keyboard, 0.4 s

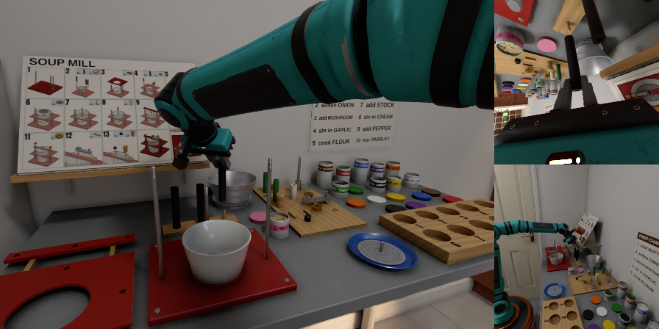R -63 177 661, 26 71 65, -93 0 36, 19. Base. Camera 353, 0 26 97, 100 -1 0

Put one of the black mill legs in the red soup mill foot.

> a15 r67 s64 q12 x19
